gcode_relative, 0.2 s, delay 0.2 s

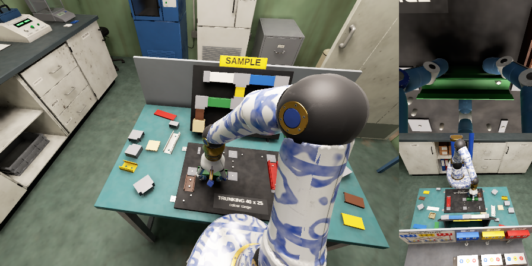R 372 154 891, 3 -2 -100, 51 86 0, 51, tips 0 -32 147, 28 15 147, -33 18 147. Base. Camera 17 161 1553, 65 8 -76, 12 -99 0

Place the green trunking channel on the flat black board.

G91 G1 X0.4 Y-2.9 Z18.1 A0.0 B0.0 C-1.0 S63.8
M100 (thumb) 0.0 -5.6 0.0
M100 (index) 4.8 2.6 -0.2
M100 (middle) -5.5 2.9 0.1
